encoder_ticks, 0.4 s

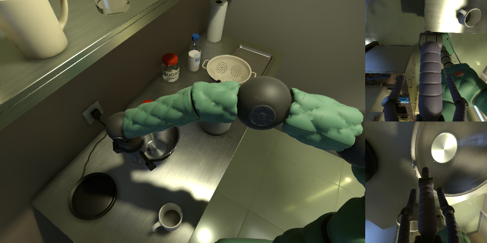R joints 16 42 26 51 -34 60 17, 634 -398 147, -5 -17 -99, -26 -95 17, 50. L joints -22 37 -3 82 -19 73 29, 568 36 395, 0 0 -100, 0 -100 0, 102. Torso joints 396. Camera 476 -74 822, 2 -58 -82, -100 -4 1
2225,2523,2341,2627,1660,2736,2244,50,1797,2466,2009,2984,1826,2880,2380,102,396

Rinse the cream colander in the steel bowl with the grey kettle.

2219,2516,2336,2629,1665,2749,2242,50,1797,2466,2009,2983,1826,2880,2381,102,396
